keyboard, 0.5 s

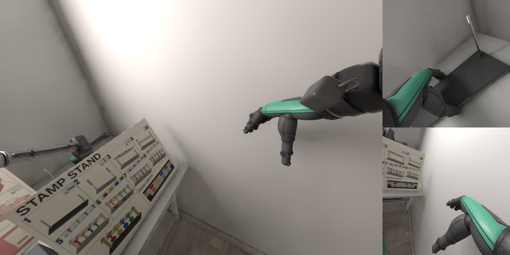R 178 220 238, -1 100 1, -36 -1 93, 96, tips 15 -12 123, 21 106 124, 4 106 125, -13 107 122, -28 104 102. L -520 550 440, 0 100 0, 88 0 -48, 84, tips 20 -4 125, 23 -104 124, 6 -102 125, -10 -43 56, -22 -42 51. Base. Head 9 31. Camera 564, -1 59 81, 100 1 0

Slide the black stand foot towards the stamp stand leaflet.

L> x15 thumb 1 1 1
